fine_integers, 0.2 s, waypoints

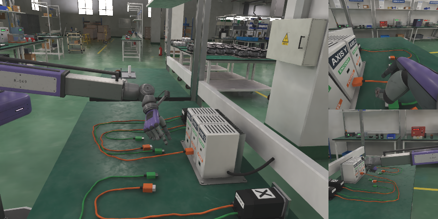R 804 155 76, 62 -4 -79, -4 -100 2, 15, tips 15 24 122, 15 71 123, 6 37 87, -8 31 78, -18 32 70. Base. Camera 996 -693 499, -23 92 -32, 97 25 4
80367,15521,7593,29365,-478,10121,1480,1479,2386,12228,1491,7069,12311,605,3662,8677,-843,3136,7848,-1791,3218,7018,0,0,0

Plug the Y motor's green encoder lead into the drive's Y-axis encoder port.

74959,16370,6906,29502,-1291,9670,1482,1494,2370,12225,1491,7096,12289,602,3665,8688,-842,3123,7797,-1752,3247,7018,-4,-5,-3
